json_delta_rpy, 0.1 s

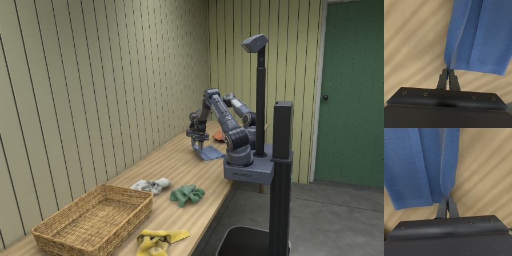R 554 -291 870, 4 5 -100, 70 72 6, 6. L 431 -147 890, 4 5 -100, -70 -71 -6, 6. Base. Camera -322 1624 1612, 40 -87 -28, -91 -40 -5

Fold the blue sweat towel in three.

{"right": {"position": {"x": -4.5, "y": -4.0, "z": 2.9}, "rotation": {"roll": 0.7, "pitch": -0.5, "yaw": 0.1}}, "left": {"position": {"x": -6.7, "y": -5.9, "z": 4.5}, "rotation": {"roll": 0.8, "pitch": -0.4, "yaw": 0.0}, "grip": 0.07}}
